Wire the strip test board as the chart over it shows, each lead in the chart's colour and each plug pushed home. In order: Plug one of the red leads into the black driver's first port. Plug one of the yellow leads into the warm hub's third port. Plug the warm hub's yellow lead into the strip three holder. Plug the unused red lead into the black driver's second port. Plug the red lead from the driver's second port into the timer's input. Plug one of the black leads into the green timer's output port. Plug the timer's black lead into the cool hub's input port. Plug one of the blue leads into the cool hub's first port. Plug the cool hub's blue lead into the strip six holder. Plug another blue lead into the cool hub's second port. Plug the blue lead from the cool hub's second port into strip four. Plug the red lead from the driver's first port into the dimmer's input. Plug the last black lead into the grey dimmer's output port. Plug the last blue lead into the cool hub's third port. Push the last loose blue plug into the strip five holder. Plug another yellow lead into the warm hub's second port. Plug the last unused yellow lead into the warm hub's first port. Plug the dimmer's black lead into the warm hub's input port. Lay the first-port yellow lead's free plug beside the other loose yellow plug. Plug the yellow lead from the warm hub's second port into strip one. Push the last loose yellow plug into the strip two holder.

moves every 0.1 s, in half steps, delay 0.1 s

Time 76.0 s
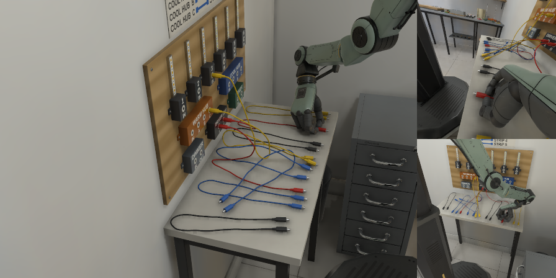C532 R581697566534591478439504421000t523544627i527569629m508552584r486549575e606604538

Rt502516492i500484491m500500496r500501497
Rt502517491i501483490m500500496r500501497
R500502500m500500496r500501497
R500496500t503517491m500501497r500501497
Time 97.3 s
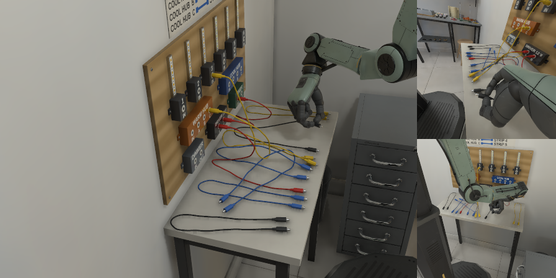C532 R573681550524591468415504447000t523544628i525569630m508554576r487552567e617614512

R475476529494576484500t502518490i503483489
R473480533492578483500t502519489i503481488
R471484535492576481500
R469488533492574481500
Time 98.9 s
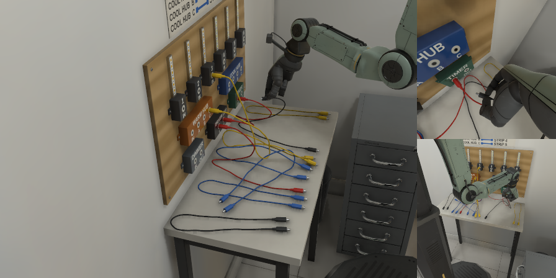C532 R539670577463581454497548587000t523545628i524569630m508554576r487552567e616615507

R464498520497546492500
R471498515497536494500
R479500510498524496500
R488500505500512498500
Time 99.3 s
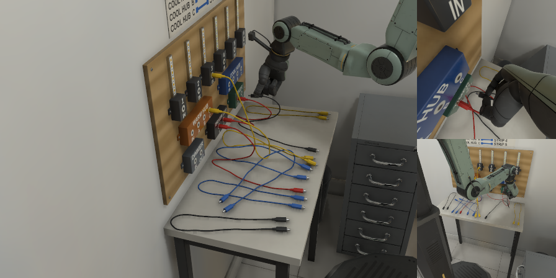C532 R530670582453582466530550581000t523545628i524569630m508554576r487552567e609613511

Rt502517491i504483489
Rt501512494i503486492m500500499r500500499
Rt500508496i502490494m500500498
Rm500500499
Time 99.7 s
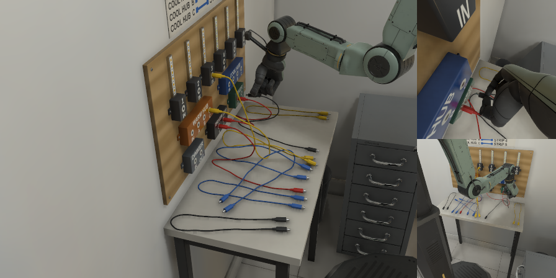C532 R529670583452582469534550579000t523545628i525569630m508554576r487552567e608613512

Rt500508496
R496498502500504500500m500500501
R492498505500506502500
R490498505502506502500
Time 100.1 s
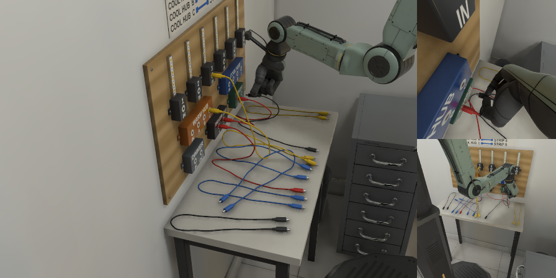C532 R528670583452582469535550579000t523544628i524569630m508554575r487552567e608613512

R492498503502504502500
R492498503500502502500
R490498505
R488498505
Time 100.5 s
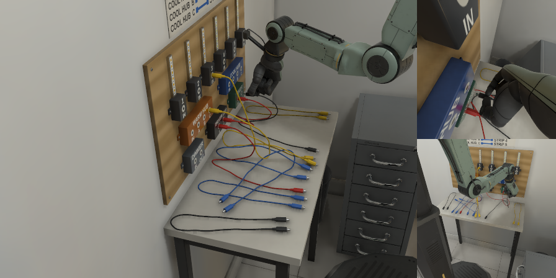C532 R526670584450582471537550578000t523544628i524569630m508554575r487552567e607613512

R486498505
R488498505
R486498503t501510495i502489493r500500501
R484498504t502512494i503487492
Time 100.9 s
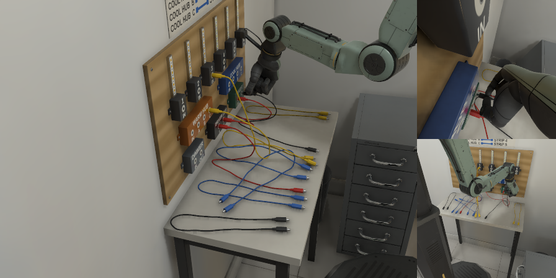C532 R524669585450582471537550578000t522544628i524569630m508554575r487552567e605612514

R484498506t503514493i503485490
R484498506t504516492i504483489
R482496506t504517491i501481487
R482494506t506518490
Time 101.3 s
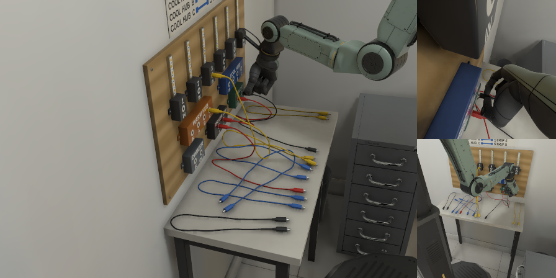C532 R523670585450582471538551578000t520545628i527569630m508554575r487552567e604611515

R484498506i504480487
hold
R488498505
hold
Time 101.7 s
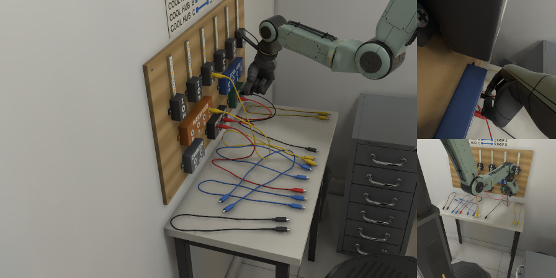C532 R522669586450582471537550578000t519545627i525569630m508554575r487552567e603611515

hold
R492498503t505513494i503486491
R494498503t502504499i501495498
Rt500499500i499500500
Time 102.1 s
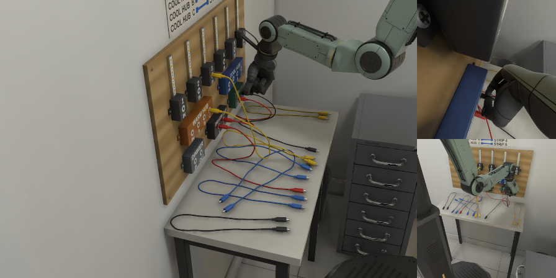C532 R522669586450582472537550578000t519545627i525569631m508554575r487552567e603611515

Ri499501500
Rt500499500
R500502498t500499500i500501500
R510498495500496502500t500496500i500503500
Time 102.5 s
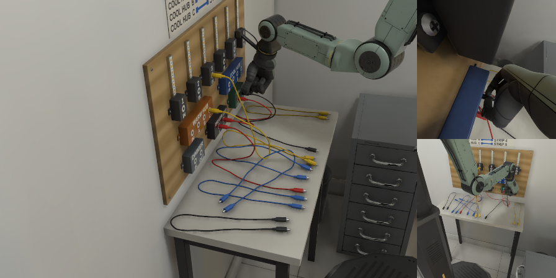C532 R521669586449581472537550578000t519544628i524570631m508554575r487552567e603611515

R517494490500488504500t501493501i499505500m500499505r500498504
R527492485501478508500t502495501i499505500m500499507r500499506
R534488481501468510500t503497501i500502500m500500507r500499506
R544490476503458510500m500500507r500499506
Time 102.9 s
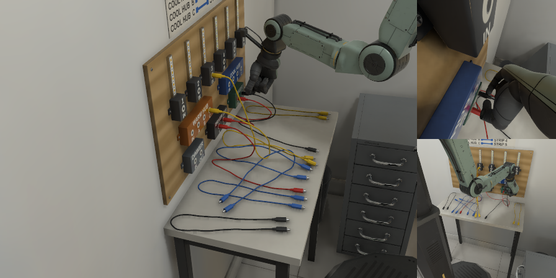C532 R524668584450580467528551581007t520538628i523575631m508553580r487551571e607612513

R545492471505450512500m500500506r500498505
R547498467507444513500m500499505r500498505
R547502465507442513500
R547504463509442513500
